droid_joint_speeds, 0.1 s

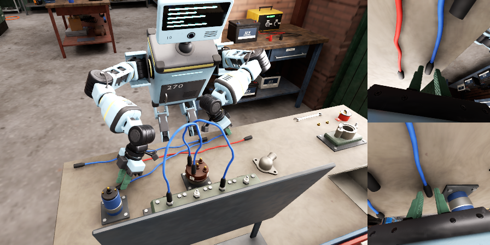R joints 141 37 -123 74 -100 81 -74, 661 -408 25, 18 -48 -86, 94 34 0, 26. L joints 144 6 -117 87 -71 98 -9, 496 98 25, -8 51 -86, -99 -15 0, 26. Torso joints 319. Camera 1239 -351 717, -76 24 -61, 30 96 0

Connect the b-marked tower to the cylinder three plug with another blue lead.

[-0.05, 0.00, -0.01, -0.01, -0.03, -0.04, 0.02, 0.76, -0.05, -0.01, -0.02, 0.01, -0.03, -0.04, 0.03, 0.77, 0.000]
